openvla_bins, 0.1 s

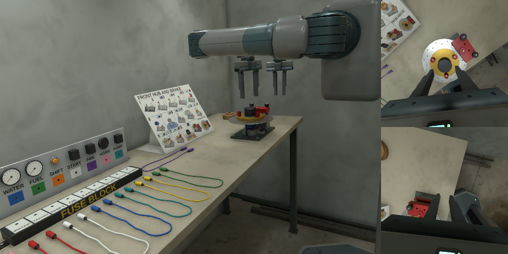R 480 -183 1432, 9 97 24, 86 5 -52, 30. L 289 -157 1309, 10 96 24, 90 -19 39, 69. Base. Camera 394, -9 -97 -24

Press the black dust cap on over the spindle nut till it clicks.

128 128 128 128 128 128 59 127 117 125 128 128 128 137 128 128 128
